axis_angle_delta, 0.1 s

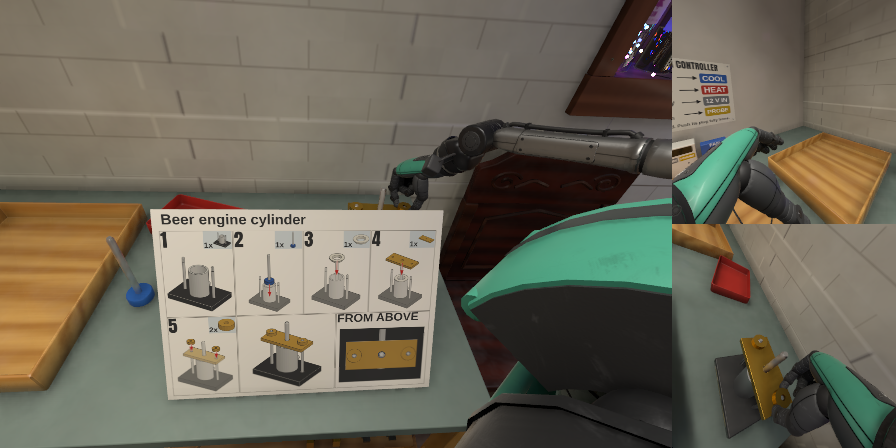R 405 -544 143, -1 0 -100, 100 0 -1, 11, tips 14 28 124, 15 65 125, 7 43 72, -10 40 64, -22 40 58. L 485 249 204, 61 -41 -67, -78 -48 -41, 96, tips 15 12 123, 21 -106 124, 4 -106 125, -13 -107 122, -28 -104 102. Base. Head -41 37. Camera 107 -57 555, 54 -53 -65, -65 -75 6

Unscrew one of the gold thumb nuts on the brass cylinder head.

right position: 0.0 -0.1 0.0; gripper: 0.0; thumb: -0.3 1.2 -0.2; index: 0.5 -1.2 -0.3; middle: 0.0 0.0 -0.1; ring: 0.0 0.0 -0.1; little: 0.0 0.0 0.0
left position: 0.0 0.0 0.0
base: 0.0 0.0 0.0
